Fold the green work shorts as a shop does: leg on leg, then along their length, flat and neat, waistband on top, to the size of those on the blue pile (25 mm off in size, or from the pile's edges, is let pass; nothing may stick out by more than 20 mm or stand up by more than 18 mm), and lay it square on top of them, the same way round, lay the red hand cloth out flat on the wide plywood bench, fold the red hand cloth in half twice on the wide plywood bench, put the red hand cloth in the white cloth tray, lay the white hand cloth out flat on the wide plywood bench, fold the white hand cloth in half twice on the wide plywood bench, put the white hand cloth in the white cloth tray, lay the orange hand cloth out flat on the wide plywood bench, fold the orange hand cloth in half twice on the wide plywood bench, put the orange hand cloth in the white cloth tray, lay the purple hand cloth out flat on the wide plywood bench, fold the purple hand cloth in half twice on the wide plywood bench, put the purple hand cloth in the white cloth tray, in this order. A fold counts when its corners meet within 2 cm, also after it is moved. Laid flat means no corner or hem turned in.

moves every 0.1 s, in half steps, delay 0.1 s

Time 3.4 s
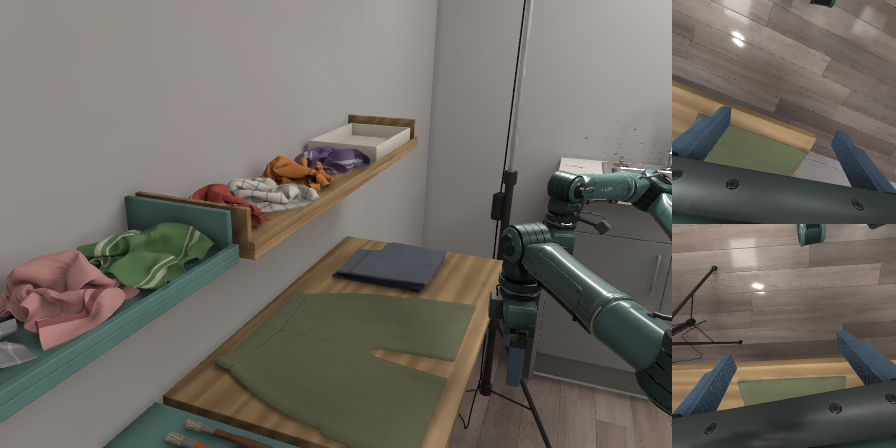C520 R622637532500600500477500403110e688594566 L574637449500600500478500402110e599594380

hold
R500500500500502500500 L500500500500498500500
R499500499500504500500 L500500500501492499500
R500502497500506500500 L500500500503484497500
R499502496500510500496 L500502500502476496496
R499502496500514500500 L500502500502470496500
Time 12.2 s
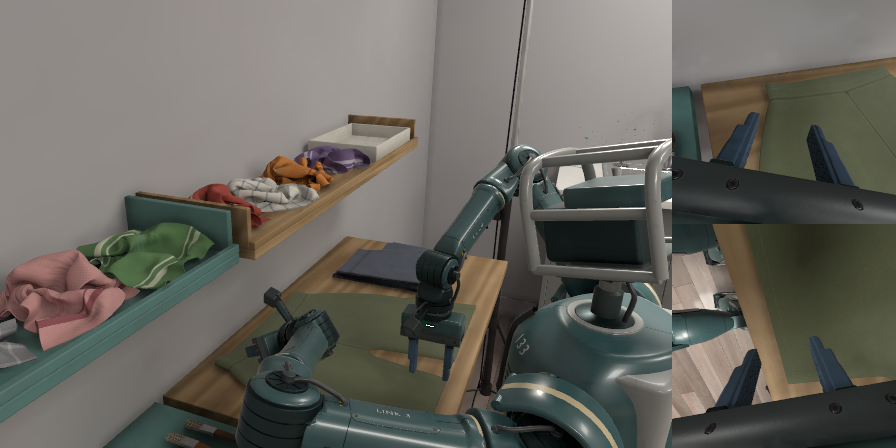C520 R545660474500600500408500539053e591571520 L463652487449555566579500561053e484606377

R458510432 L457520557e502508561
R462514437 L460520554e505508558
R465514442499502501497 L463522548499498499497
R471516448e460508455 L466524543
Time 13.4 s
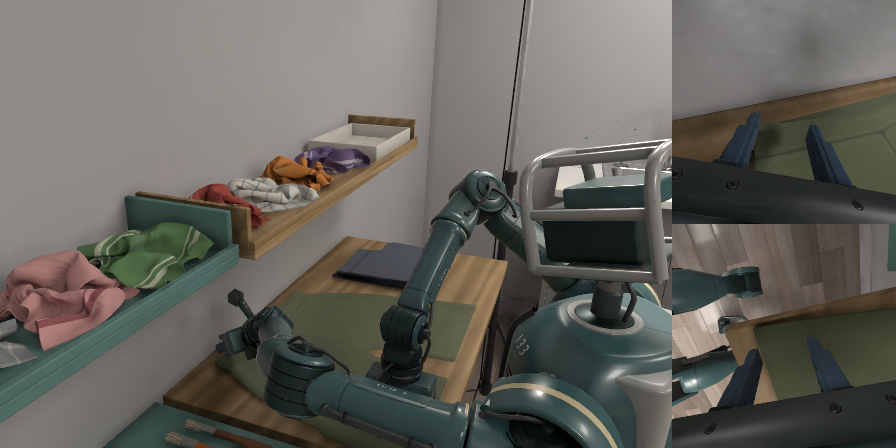C520 R527671443500600500408500539050e565577494 L442668513449558563578500563050e488617408

R499514496 L496514504
R500508497
hold
R500500500
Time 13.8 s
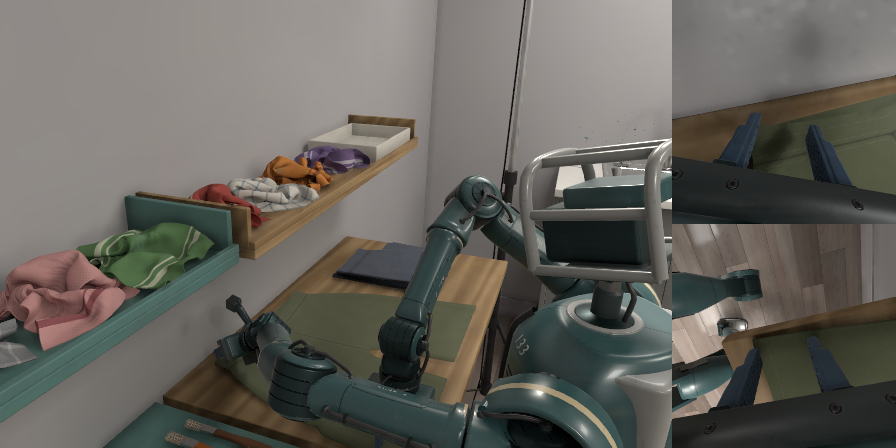C520 R526675441500600500408500539050e563579492 L441672514448558563578500563050e488619410

hold
L500500500
L500504500
L500508500
L500510500
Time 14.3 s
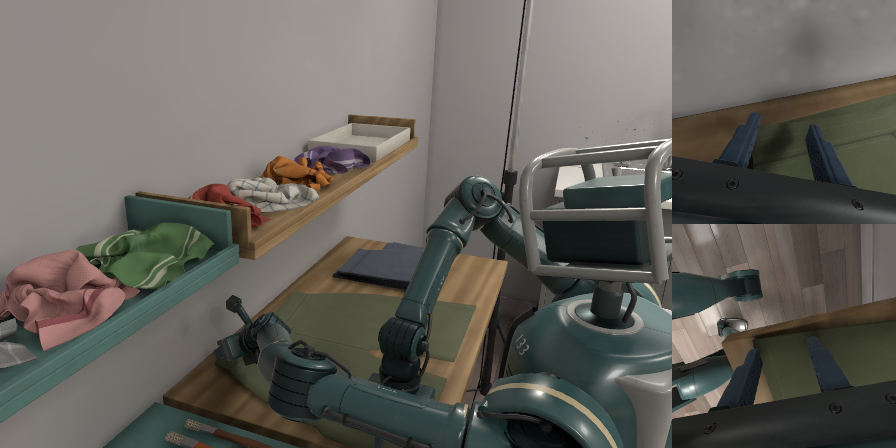C520 R526675441500600500408500539050e563579492 L441672514448558563578500563050e488620410

L500510500
L500510500
L500510500
L500508500
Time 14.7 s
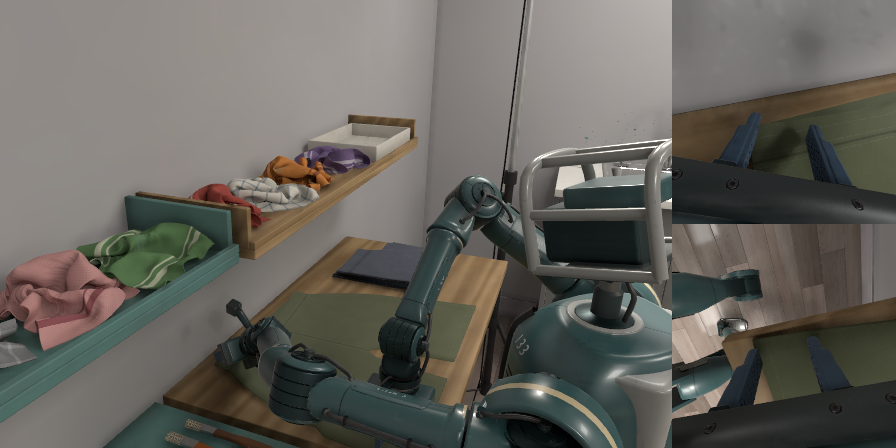C520 R526675441500600500408500539050e563579492 L440675514448558563578500563050e488621410

L500508500
L500508500
L500510500
L500510500501500499497
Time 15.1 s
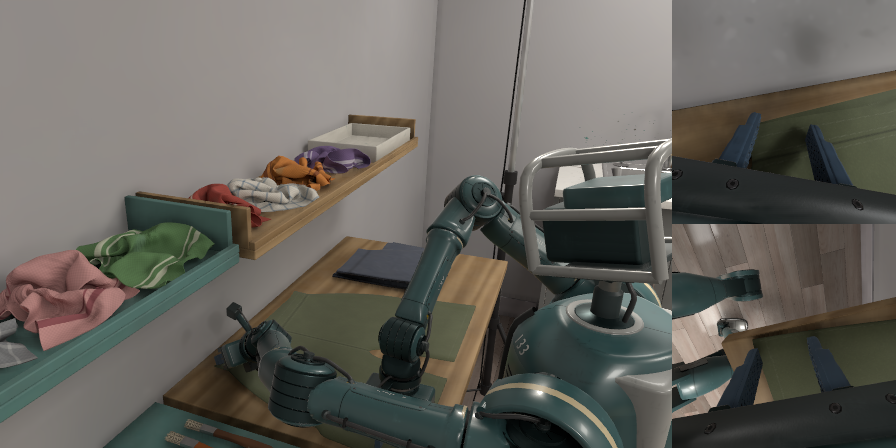C520 R526675441500600500408500539050e563579492 L441676514448558563578500563050e488622411

L500510500501500499496
L500500500500500500500
L500500500497500500503
hold
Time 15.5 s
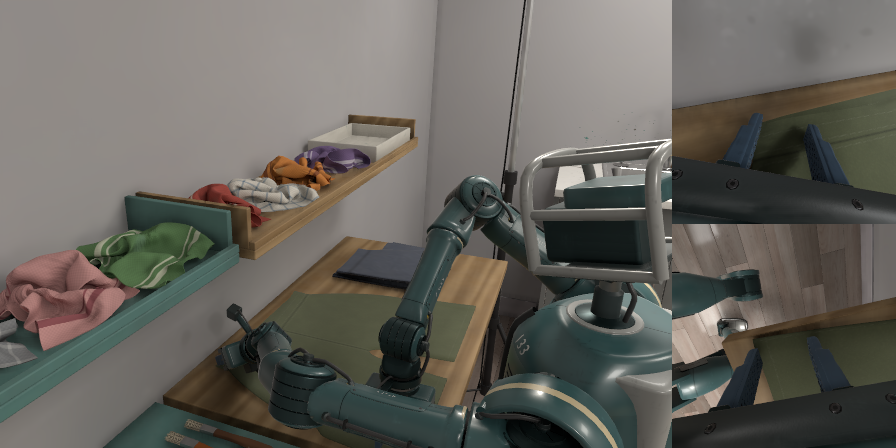C520 R526675441500600500408500539050e563579492 L441676514449557564578500563046e488623411

L500500500500500500500
hold
hold
L500502500
L500506500
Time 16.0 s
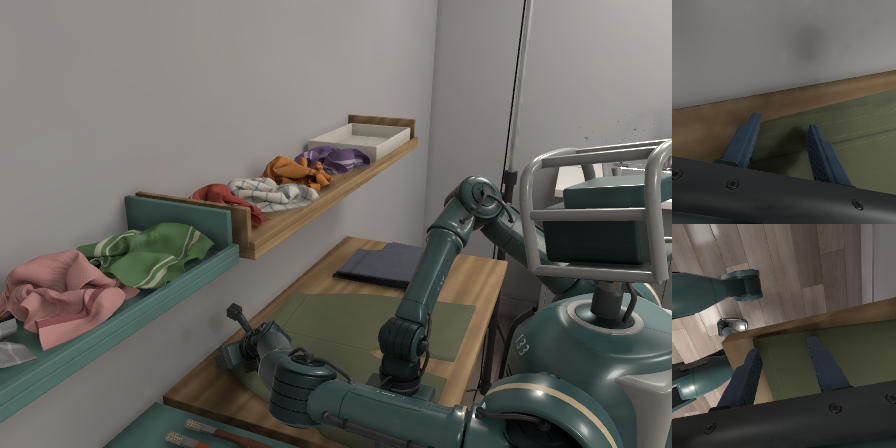C520 R526675441500600500408500539050e563579492 L441677515449557564578500563049e488623411

L500508500
L501510499
L501510499500500500494
L503512500
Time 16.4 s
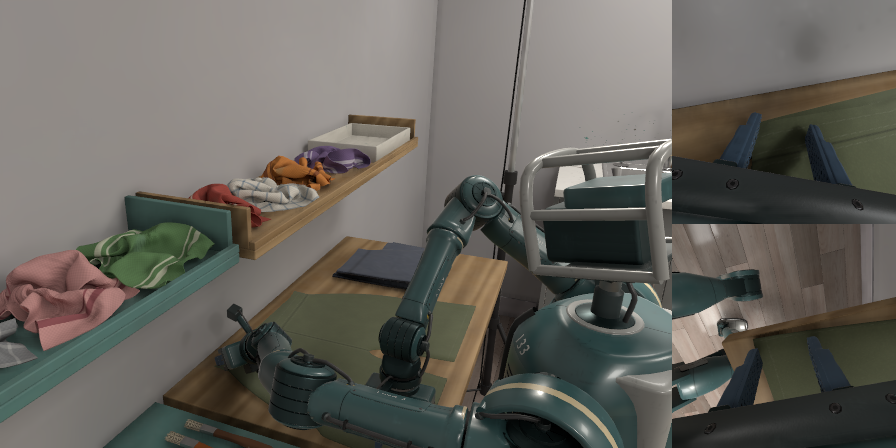C520 R527675441500600500408499539050e563579492 L441677515448557564578500563049e488623411

L504512502499500499490
L506512503
L506512503497500497494
L507512504
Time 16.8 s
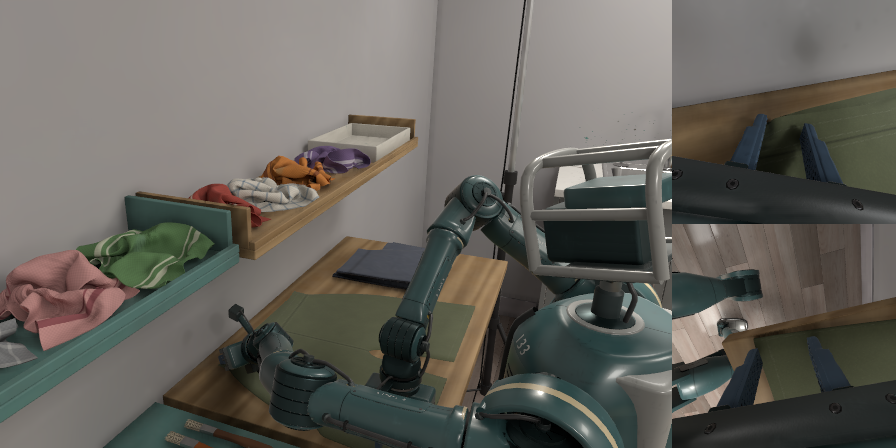C520 R527675441500600500408499539050e563579492 L441677515448556564578500563034e488623411

L504512504499500499493
L507512504
L506512503499500499493
L507512504
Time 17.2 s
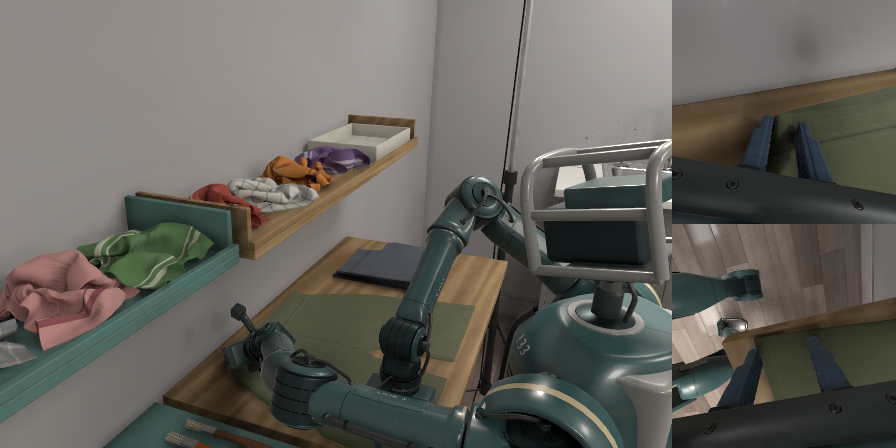C520 R527675441500600500408499539050e563579492 L442677516448556564578500563021e489624411

L506512503497500497494
L508512506
L507512504499500499495
L507512504499500499500
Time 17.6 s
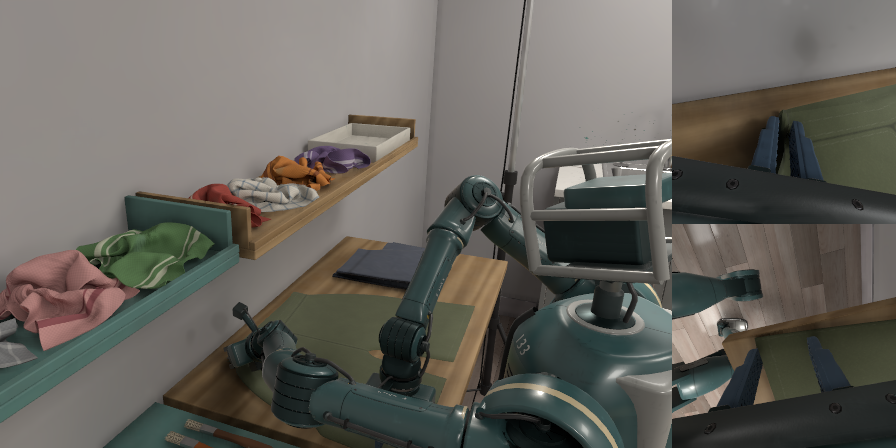C520 R527675441500600500408499539050e563579492 L443677517449557564578500563010e489624412

L507512504
L508512506
L508512506
hold
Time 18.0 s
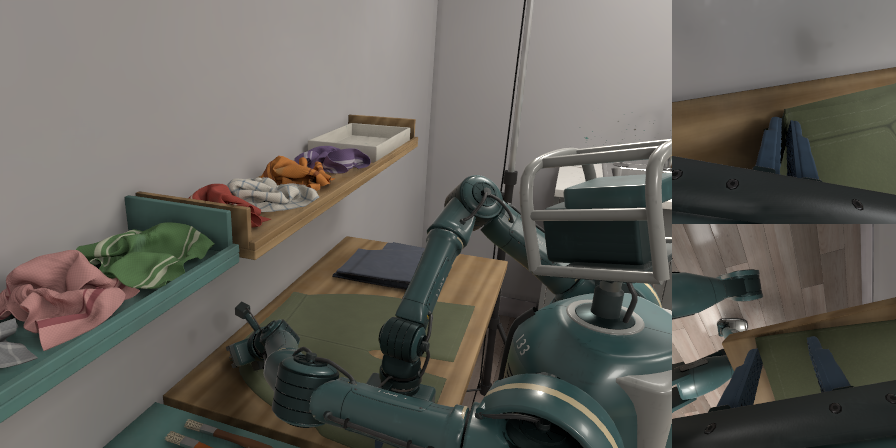C520 R527675441500600500408499539050e563579492 L444677517448556564578500563008e489624413

hold
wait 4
R499504501
R499508501
R500510500
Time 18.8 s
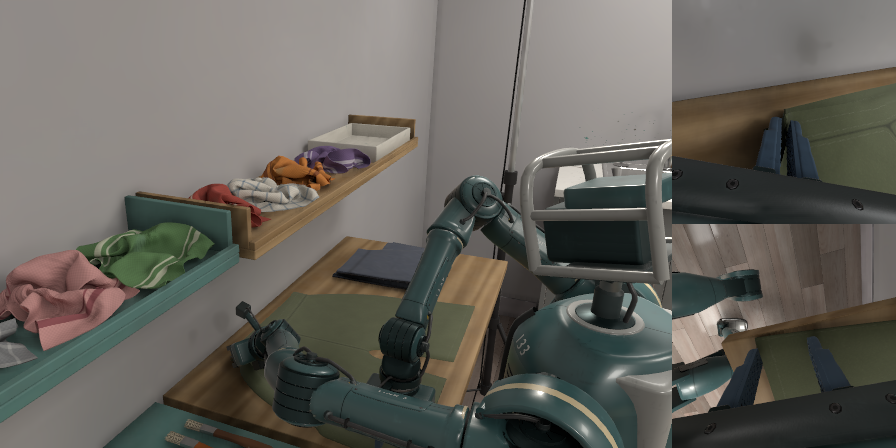C520 R526675441500600500408499539050e563579492 L444677518448556564578500563008e489624413

R500510500
R499510501
R499510501
R499510501
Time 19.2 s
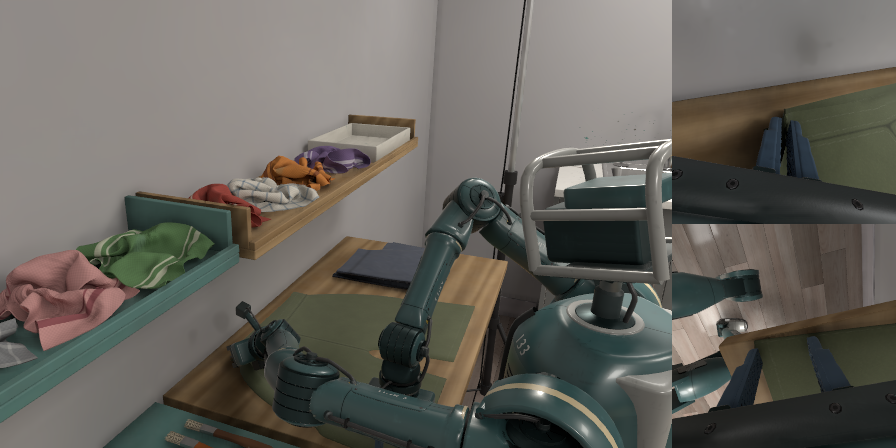C520 R526678441500600500408500539050e562580492 L444677518448556564578500563008e489624413

R500510500
R500510500500500500497
R499500501500500500496 L499502501500500500500
R499500501
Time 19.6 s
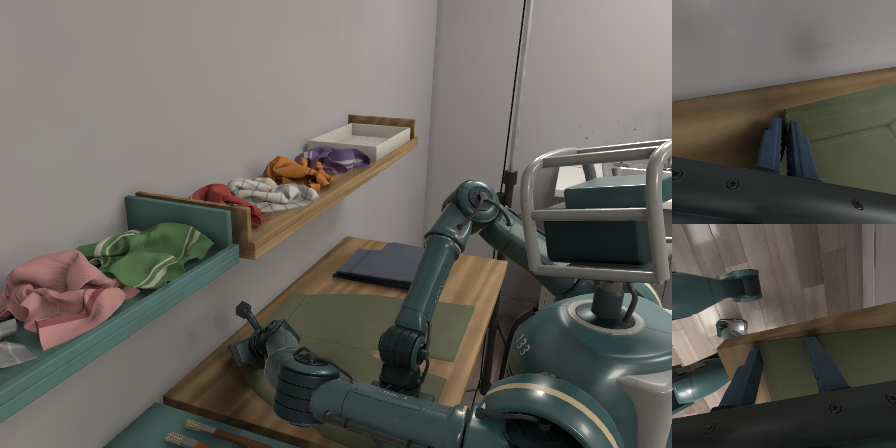C520 R527679441500600500408500539046e561581491 L444677518448556564578500563008e489624413

L500502500500500500495
hold
hold
hold
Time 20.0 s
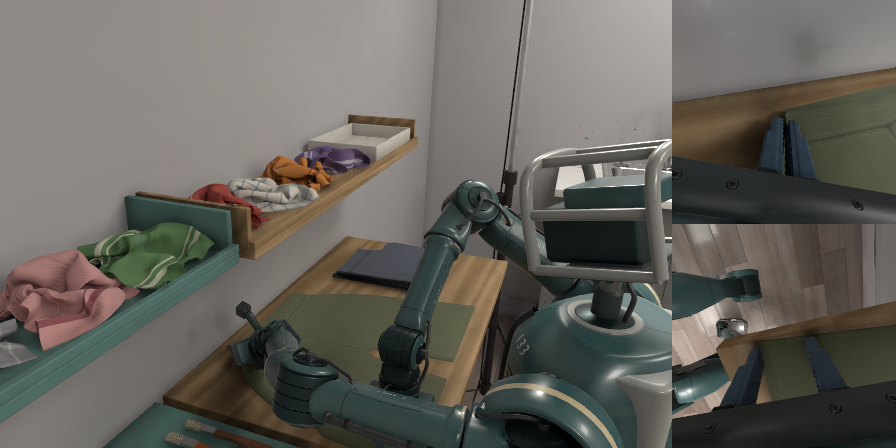C520 R526679441500600500408500539046e562581492 L444677518448556564578500563005e489624413

R500502500500500500503
hold
R500504500
hold
R500506500500500500494
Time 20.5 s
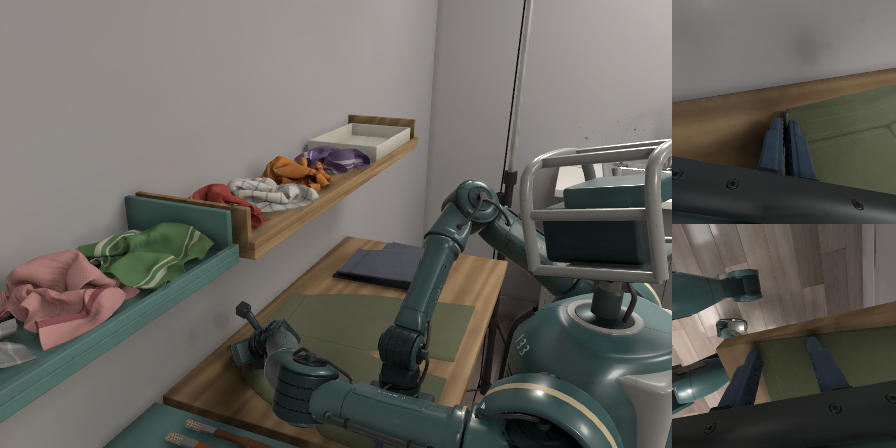C520 R526679441500600500408500539049e561581492 L444677518448556564578500563005e489624413

R499506501
R496506501500500500490
R494506503
R494506503500500500492
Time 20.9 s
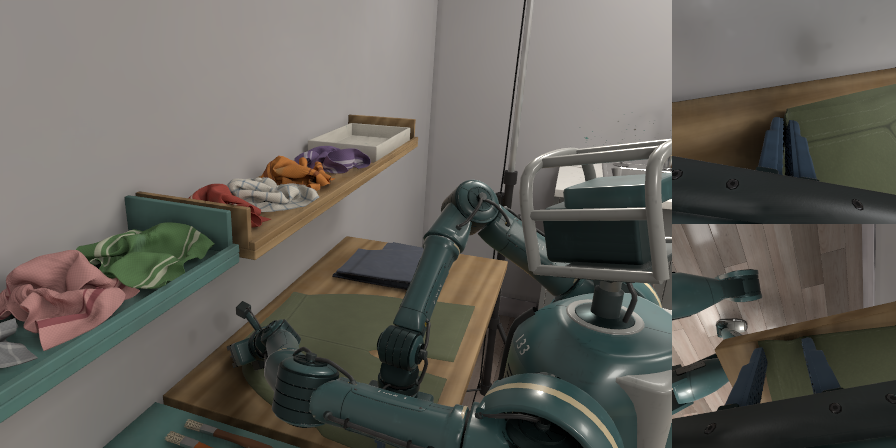C520 R526679442500600500408500539039e561581492 L444677518448556564578500563005e489624413

R493506504
R493506504500500500493
R491504505
R493506504500500500494
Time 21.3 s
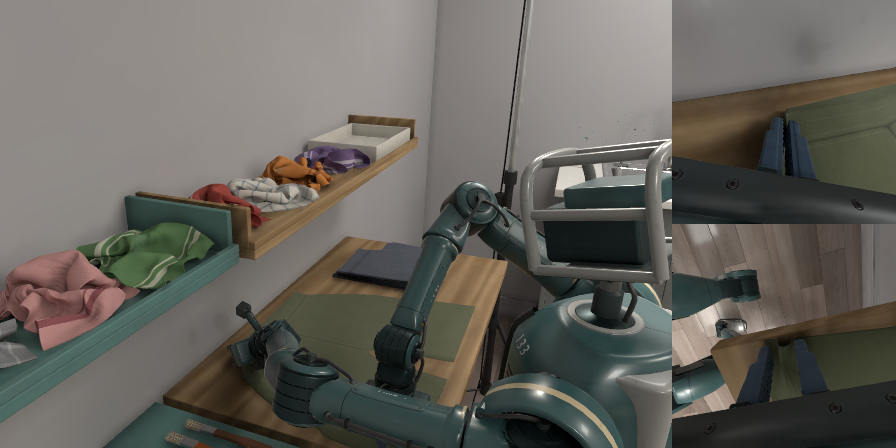C520 R525679442500600500408500539025e561582492 L444677518448556564578500563005e489624413

R493506504
R494504503500500500493
R493506504
R494506503500500500495
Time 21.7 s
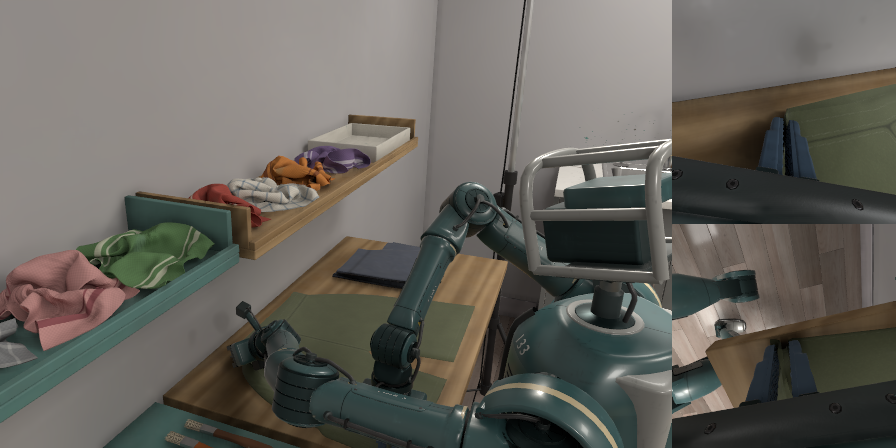C520 R523679443500600500408500540013e561582492 L444677518448556564578500563005e489624413

R491504503
R491506503
R491506503499500501495
R493504504
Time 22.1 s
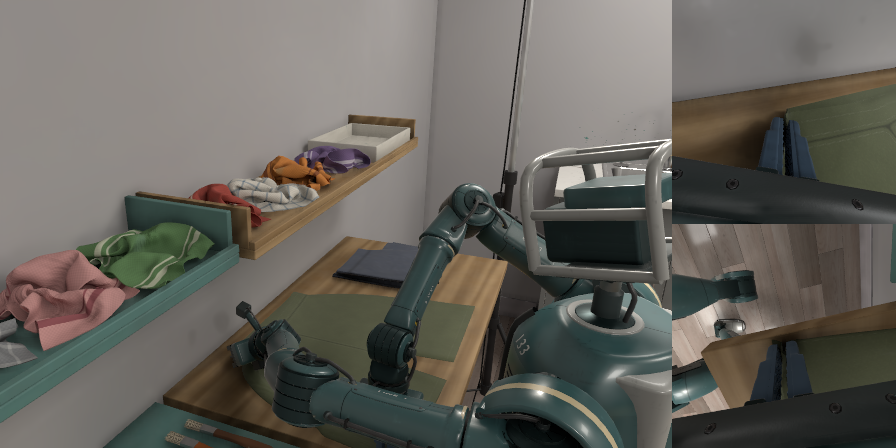C520 R522679443500600500408500540005e560583493 L444677518448556564578500563005e489624413

R494506503
hold
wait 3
R499498501
R498486504 L499500501497502500500
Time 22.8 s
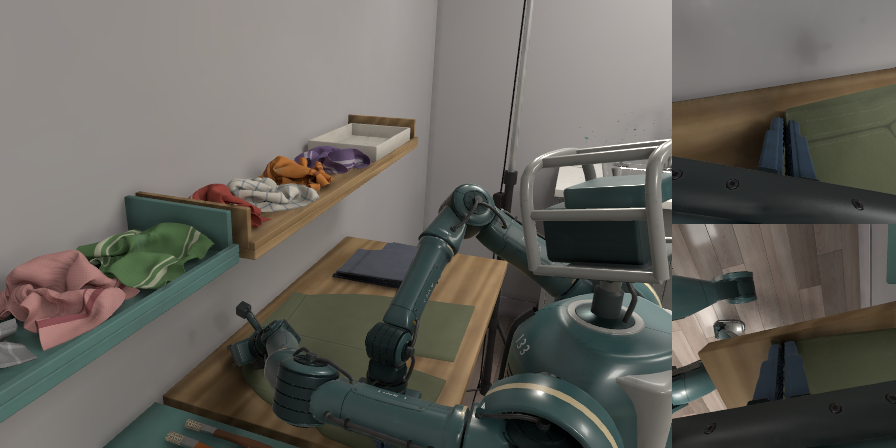C520 R521679444500600500408500540004e560583493 L444677518448556564578500563005e489624413

R500470508497500503500 L500494503496504501500
R502456511494500503500 L501490501496504504500
R504448513496500501500 L501488501496506507500
R505446514496500501500 L500488503496506507500
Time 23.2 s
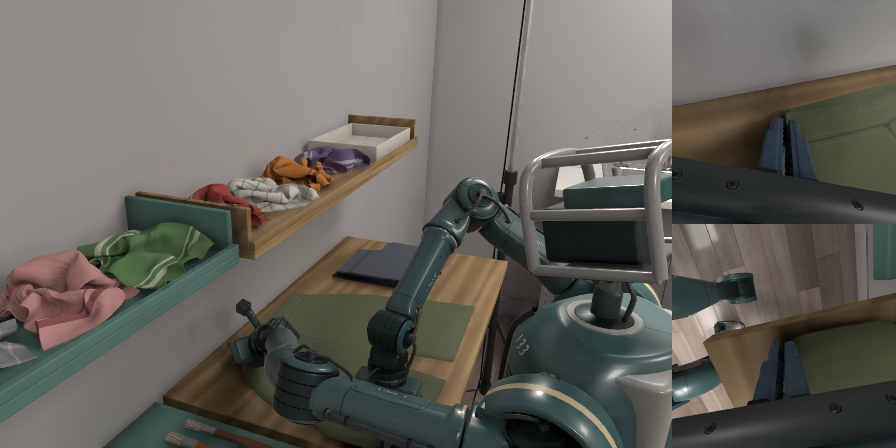C520 R522673445498600498408499540004e563581497 L445676518448557564579503561005e489623413

R505448517494500503500 L500488503494506505500
R505450520494500503500 L500486503494504505500
R505454520496500501500 L500486503496504504500
R506454521496500501500 L503488503496506504500
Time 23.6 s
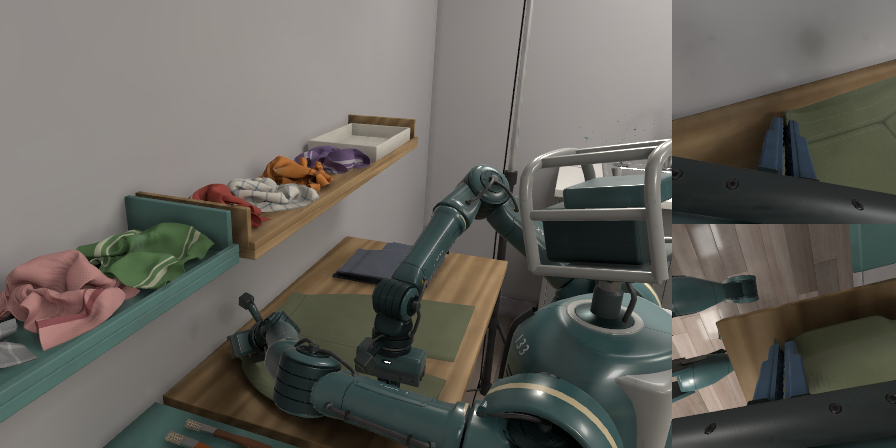C520 R523661449496600494408499540004e570576504 L445673518448557564581509558005e490620413

R508456523496500501500e532486528 L503488503496506507500
R508456523493500501500e533486527 L501488504496506507500
R508458523494500503500 L501488504494506505500
R509462524494500503500 L501488504494506505500
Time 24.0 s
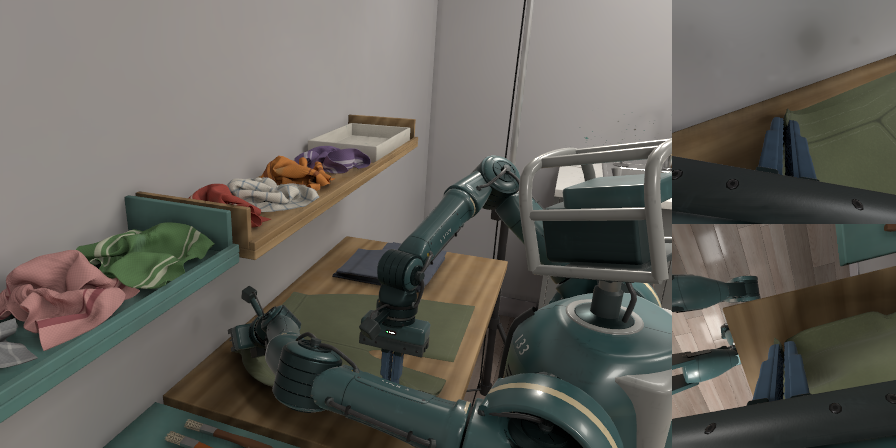C520 R524651454495599490408500539004e577573510 L445670519449557564583514554005e490618414

R508464526493500501500 L501488504494508508500
R509464527491500503500 L501488504491510511500
R510464529490500504500 L501488504491510511500
R510466531490500504500 L503488503491510511500
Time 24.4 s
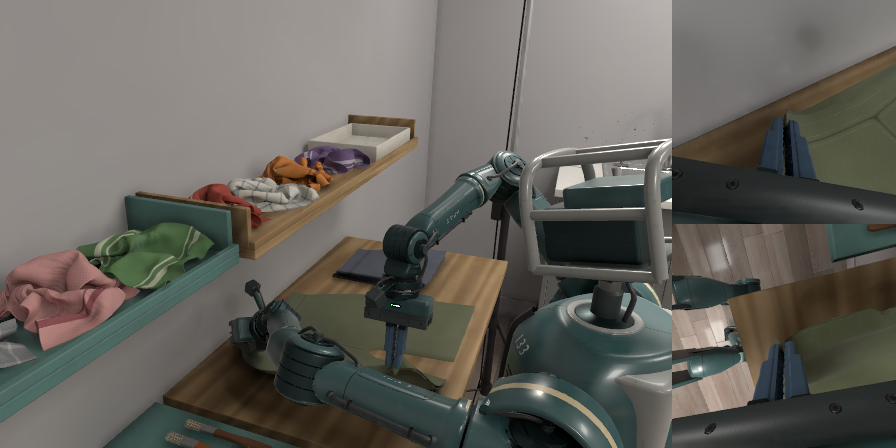C520 R526643459493598484408500539004e584573517 L445668520449558564585522548005e491616415

R510468534491500503500 L504490504491512511500
R512468536491500503500 L503488506491512511500
R513468537490500504500 L503486506491510511500
R514470539491500505500 L504488507491510511500
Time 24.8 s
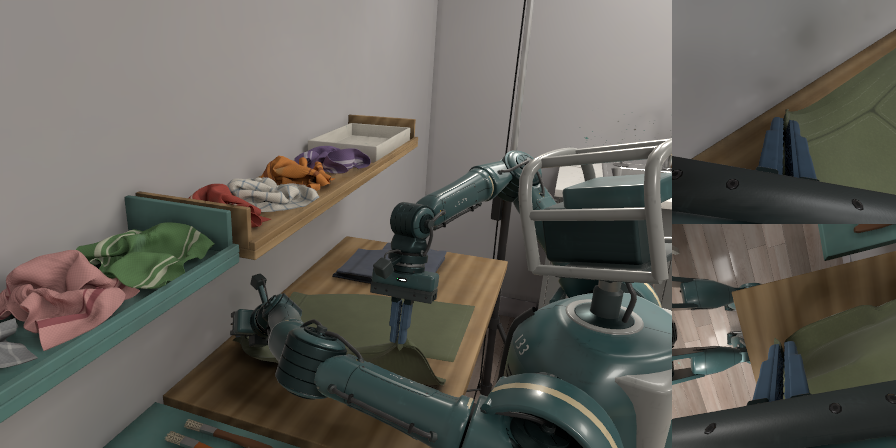C520 R529635467490597477408500539004e593575525 L446665521450558564586532539005e491614416

R514472542491500505500e544510530 L504490507491512511500
R516472543491500503500e544512527 L504488507491512511500
R516472543491500503500e542516527 L503486506491510511500
R515474546490500504500e542520527 L503488506490510512500
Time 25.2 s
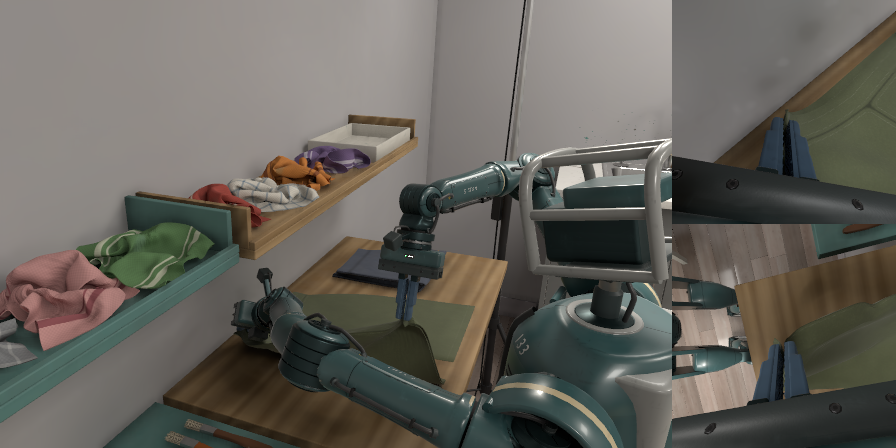C520 R532629476487594470408500539004e602578532 L447662523450558564586541529005e492612417

R515476546490500504500 L504488507491510511500
R516480543491500503500 L504490507491510508500
R512486533494500503500 L503492506493508507500
R508492520 L501494504496506504500
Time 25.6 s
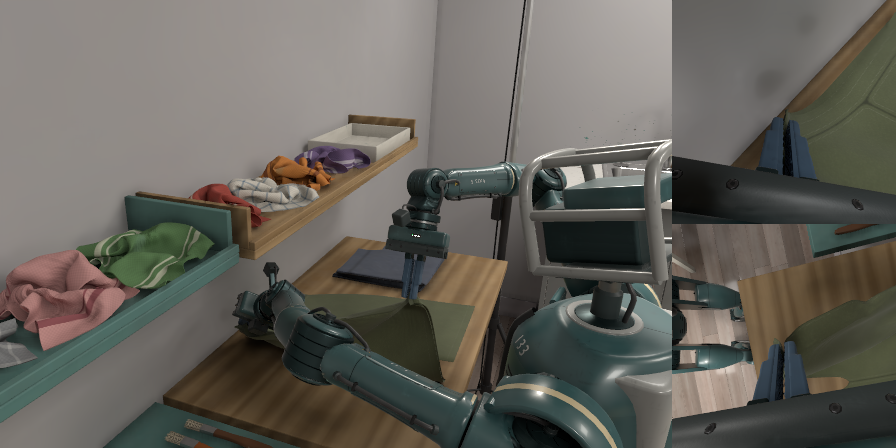C520 R536624485484591463408500539004e611582538 L448660524451559564585549520005e494610418

R503496509
R500498503500500500500 L499500499500500503500
hold
L500500500500500500500
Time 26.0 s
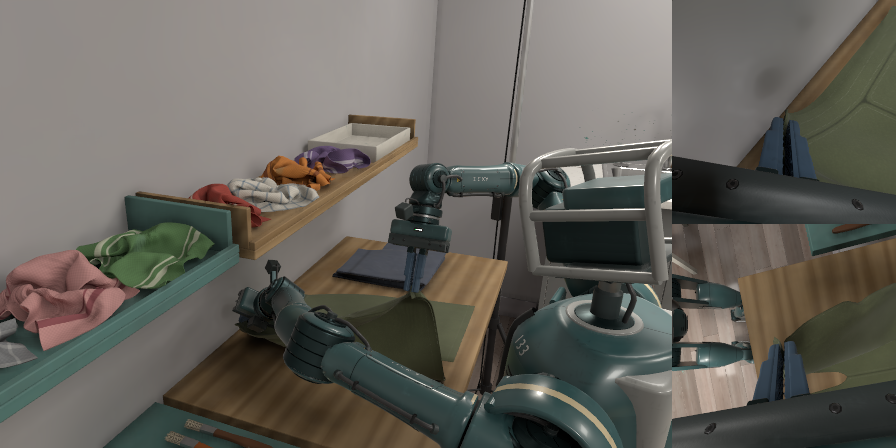C520 R537623488484591462408500539004e613584539 L448659525451559564584552517005e494610419

hold
hold
hold
hold
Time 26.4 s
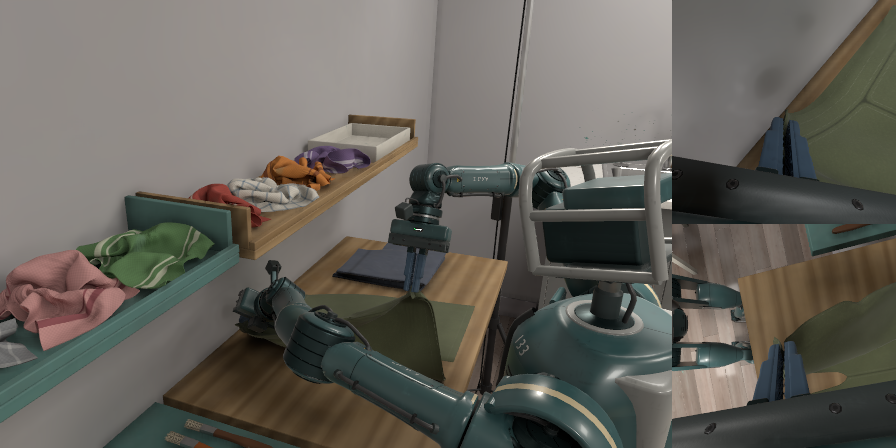C520 R537623488483591462408500539004e613584539 L448659525451559564584551517005e494610419

hold
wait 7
B500498500
B501493500
B503488500
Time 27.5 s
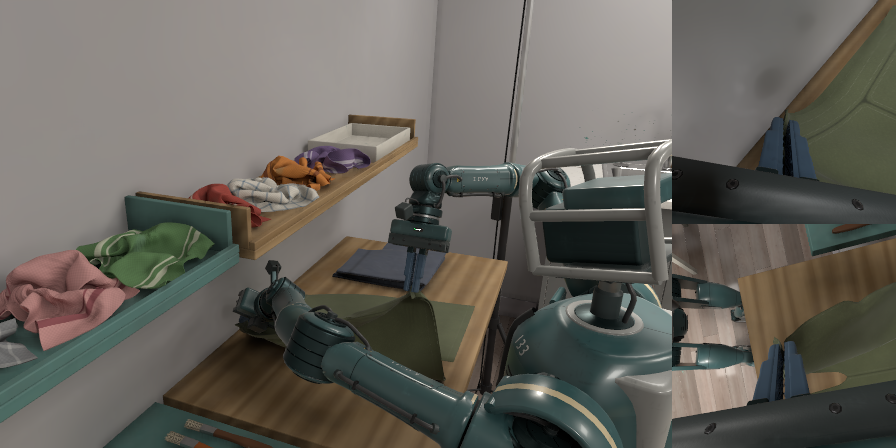C520 R537623488484591462408500539004e613584539 L448659525451559564584551517005e494610419

R501500501 B504483500
B504478501
B505474501
B505472500
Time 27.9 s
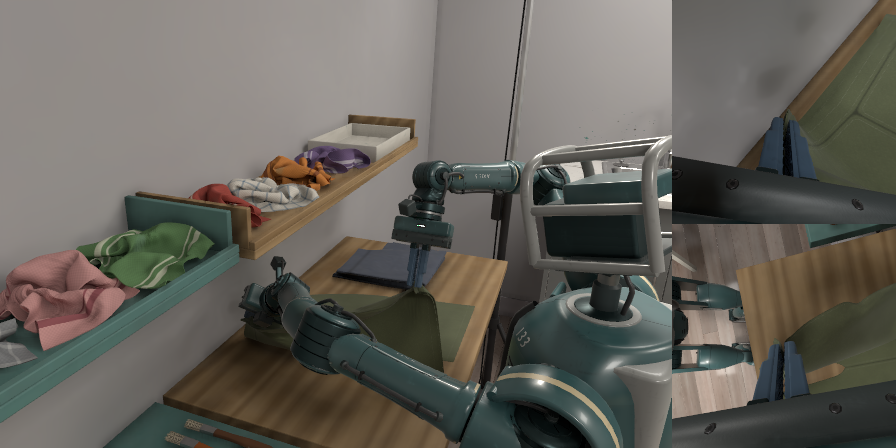C520 R539623495484591462408500539004e616584546 L451659531451559564584551517005e497610426

B506469500
B507466501
B507465501
B507464500
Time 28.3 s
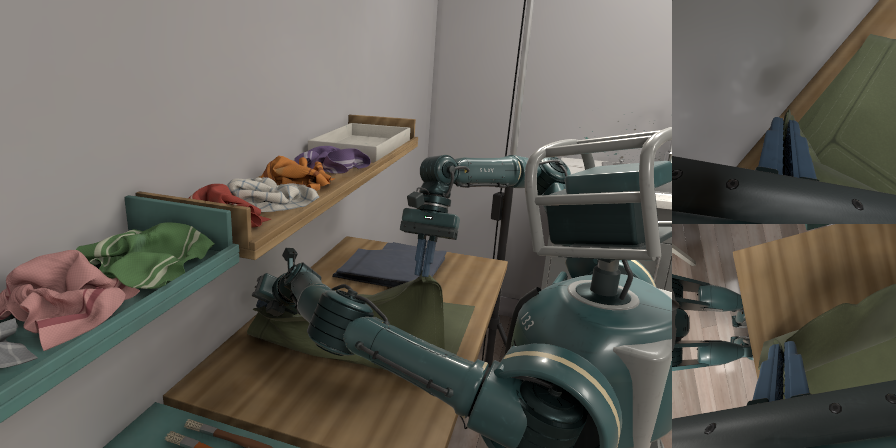C520 R545622508484591462408500539004e621584559 L456659544451559564584551517005e502610438

B507464500
B507465501
B506467501
B506469500
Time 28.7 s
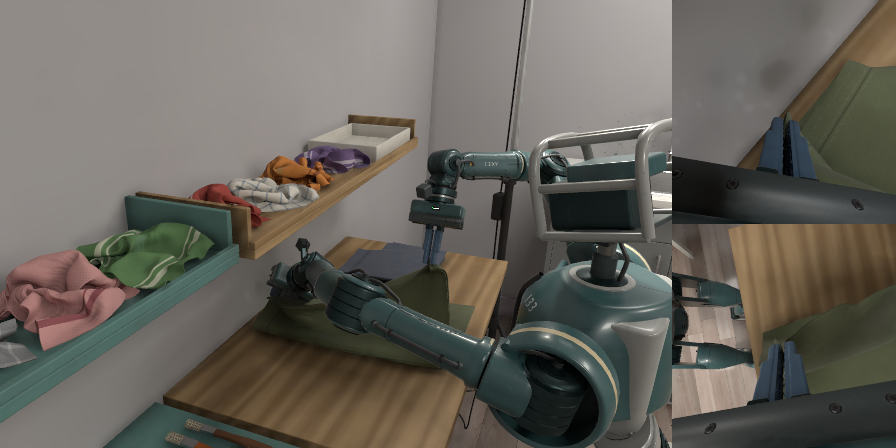C520 R551623523484591462408500539004e628584574 L463659559451559564584551517005e509610453

B505472500
B505475501
B504479501
B503484500
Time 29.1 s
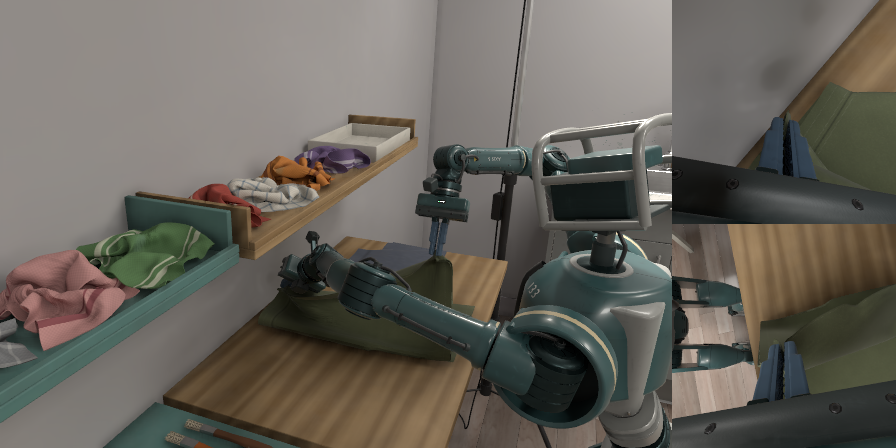C520 R556623535484591462408500538004e633584586 L468659571450559563584552517005e514610465

B502489500
B501493500
hold
hold
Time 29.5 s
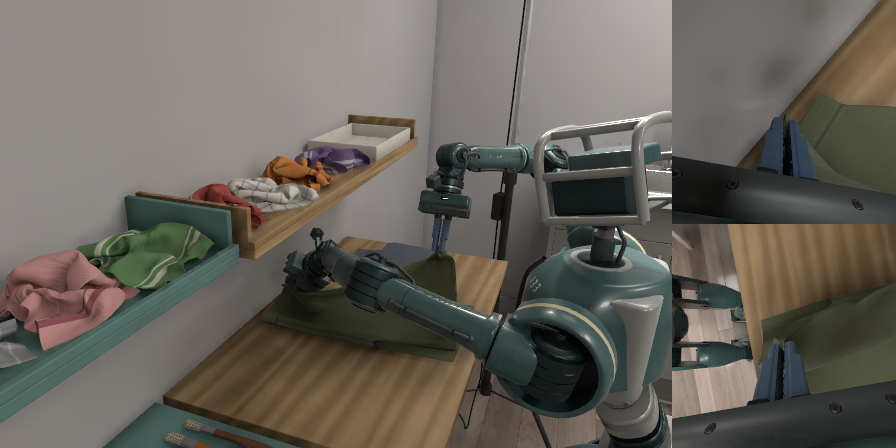C520 R558623540484591462408500538004e635584591 L470659576450559563584551518005e516610470

hold
hold
hold
hold
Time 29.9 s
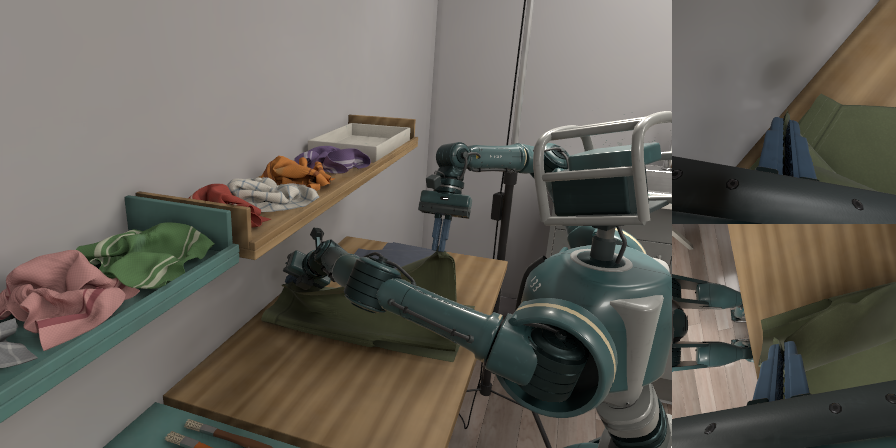C520 R558623540484591462408500538004e635584591 L470659575450559564584551517005e516610470

hold
hold
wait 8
R501502501497500500500 L500500500497504503500
R503504503494500503500 L500500500496506507500
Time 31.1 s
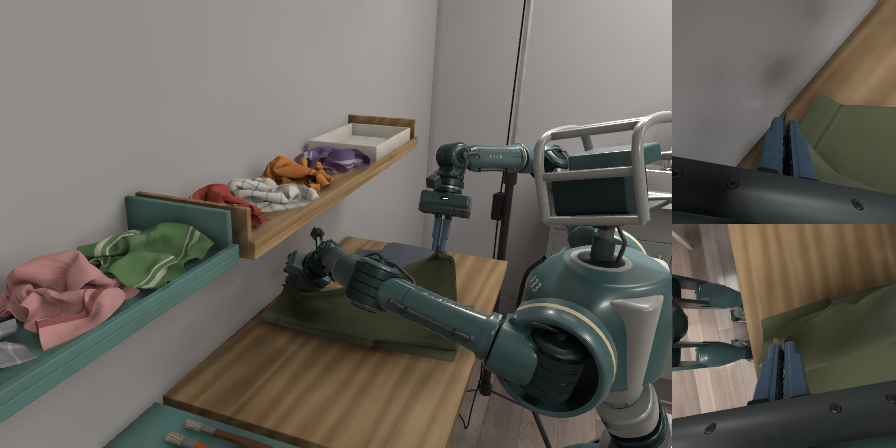C520 R558623540484591461408500538004e635584591 L470659576451559564584552517005e516610470

R503506506489500505500 L501500501491510511500
R503510509484500507500 L504500502485516516500
R504512510480502508500 L504500502485520519500
R505512509480502508500 L504502502485520519500
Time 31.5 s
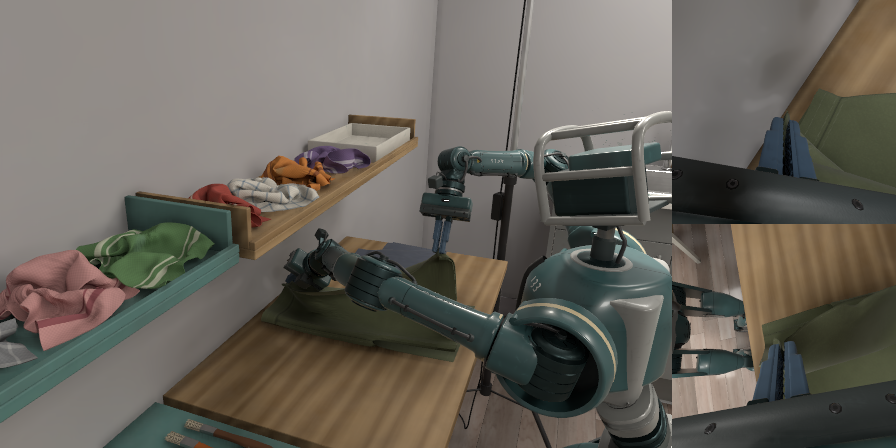C520 R559625541480586453408500539004e638588594 L470659576451560563579561504005e517610470

R505512511480500508500 L501502501482520519500
R505514511481500509500 L503502503482520519500
R507514513481500509500 L504502502484518521500
R507512513480500508500 L504502502484520521500
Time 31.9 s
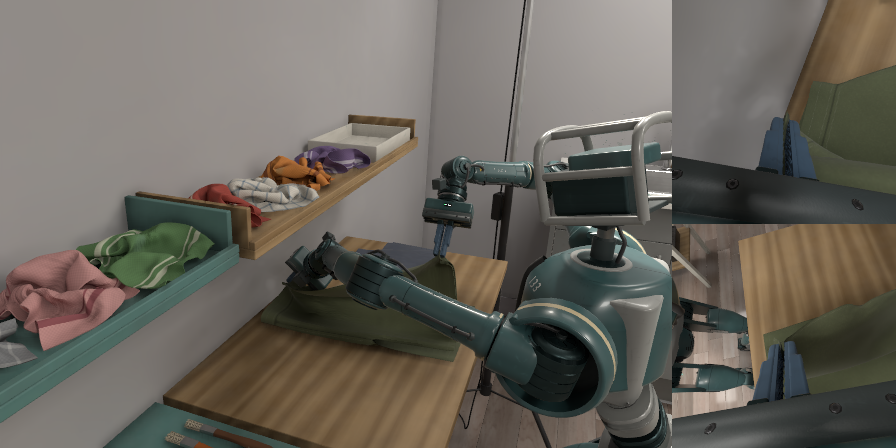C520 R560627544474576441408499539004e644596598 L471660576451561563569571485005e517609471

R505514514480500508500 L503502503484520518500
R507514513480500508500 L501502501484520518500
R507514513480502508500 L503502503484520521500
R507516516481502506500 L503502503484520521500
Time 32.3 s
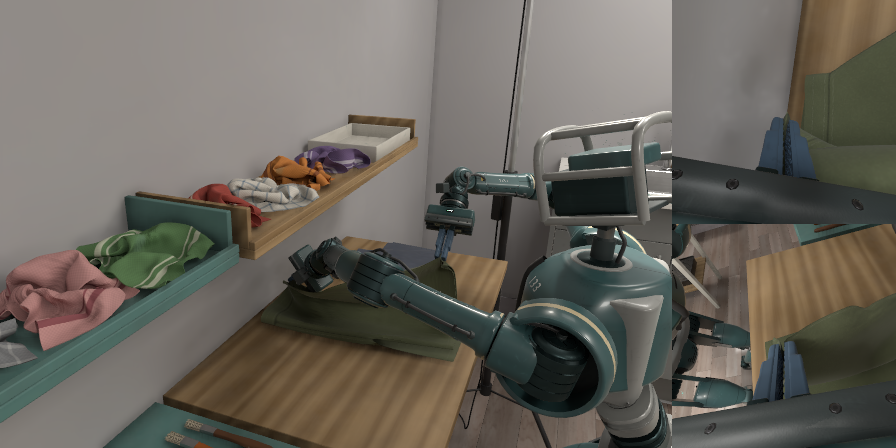C520 R562631546470564430408500539004e650604601 L471660576452561563554577466005e518609472

R507516516481500506500 L501504501484520518500
R507516516481500509500 L500504503484520518500
R508516517481500509500 L501504504484520518500
R509516516480500508500 L503504503482520519500
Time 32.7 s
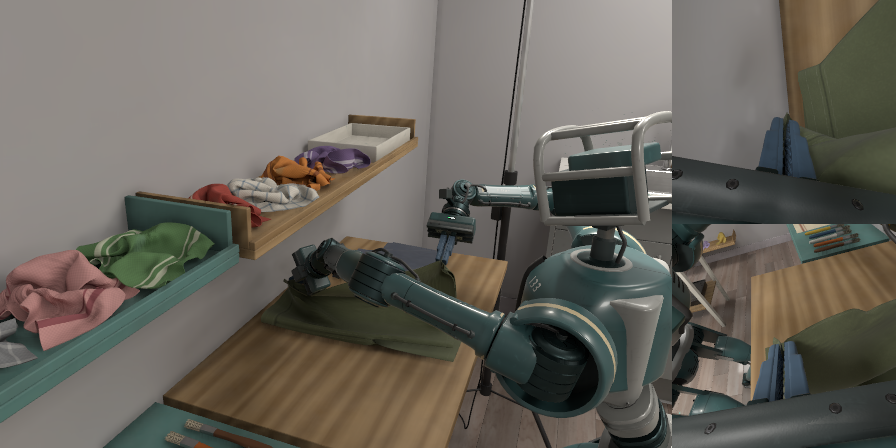C520 R563634550466551421408500540004e655612602 L472661577453562562537578449005e518609473

R508516517480500508500e518518499 L503504503482520519500
R509516519480500508500 L501506501484520518500
R509518519481500509500 L501506501484520518500
R509518519481500509500 L500506503484520518500
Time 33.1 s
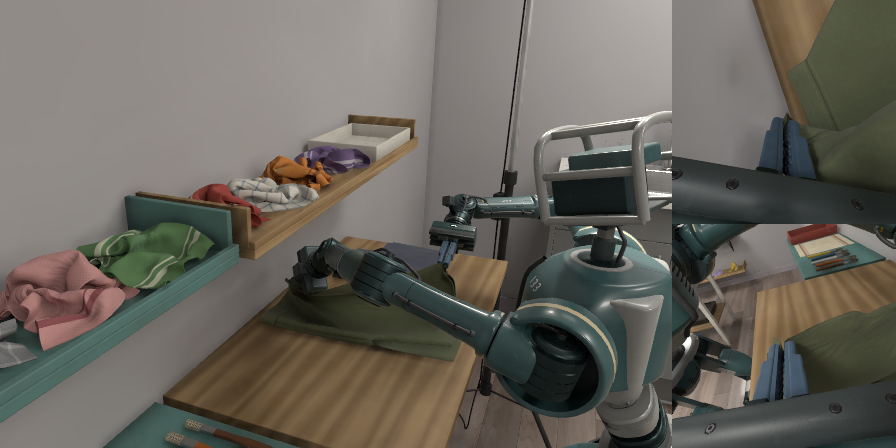C520 R565638554463536414408500540004e660617602 L472662578453564561517574435005e519609474

R511518520481500506500 L501506504484520518500
R511520520481500506500 L503508503482520519500
R511520520480500508500 L503506503482520519500
R511520520480500508500 L501506504482520516500
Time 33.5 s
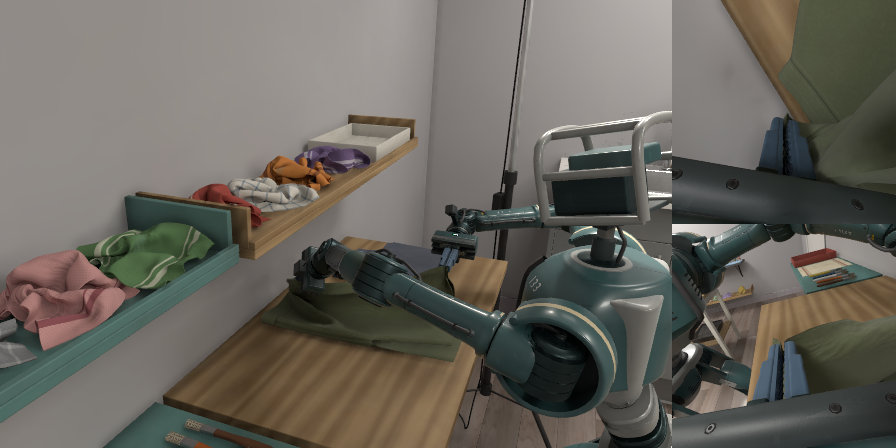C520 R567642558461521410408500540004e663621602 L473663578453565560496566425005e520610476

R511520520483500508500 L501508504482520516500
R512518519483498508500 L500508503485520516500
R508514514487498507500 L501506501490514512500
R505508509491500503500 L500502500493508507500
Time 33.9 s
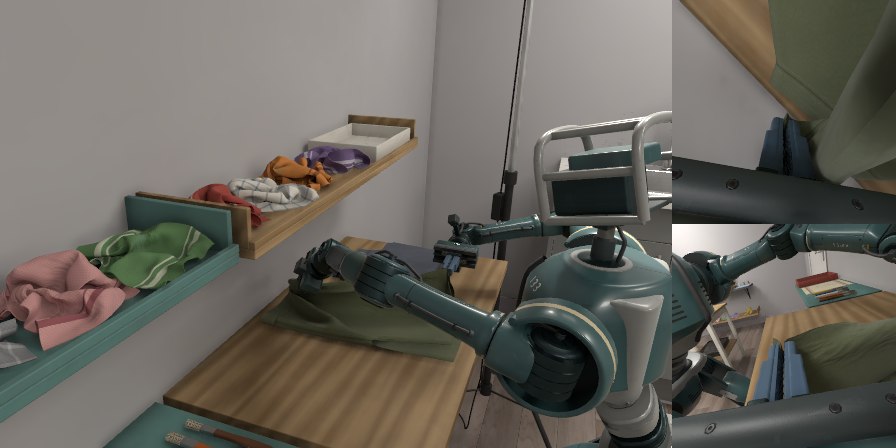C520 R570646563460506408408500540004e663625601 L473665579454567559478555420005e521612477

R503504503 L500500500496504504500
R501502501
hold
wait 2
R501504504503500500500 L499502501503498497500
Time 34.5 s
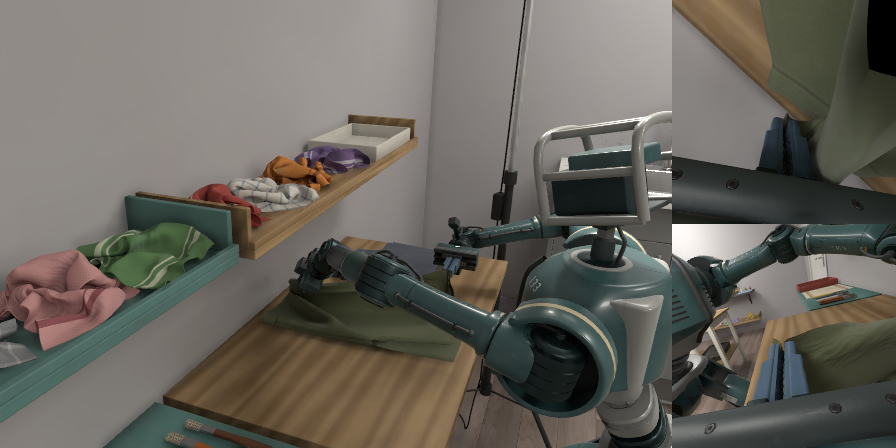C520 R570647563460503408408500540004e663626601 L473665579453567558475552419005e521612478

R504510510506500497500 L500506503504494493500
R507518516509500495500 L503510506506488489500
R511524520511500495500 L504510507509484486500
R511526523514498495500 L503512509512482483500
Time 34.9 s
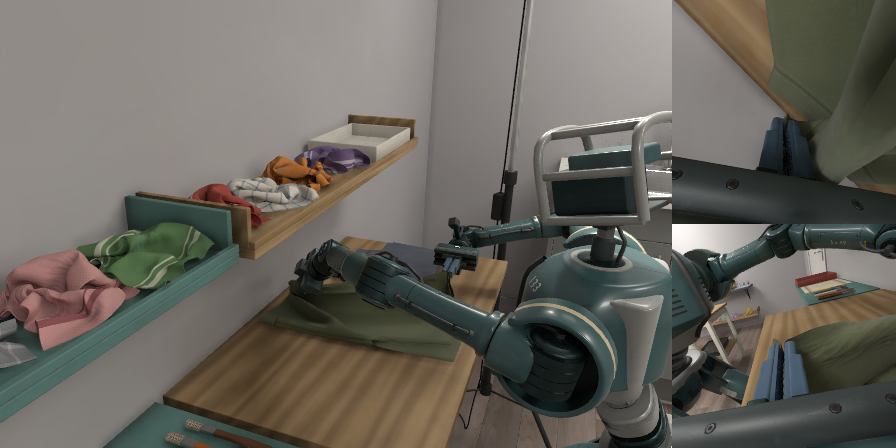C520 R571649565460508409408500540004e664626601 L474666580454567557482556419005e522613479

R509526524514498495500 L503512509513482482500
R509528524514500492500 L505514509512480481500
R512528524514500492500 L504512507510480482500
R512528524514500495500 L505512509512482483500
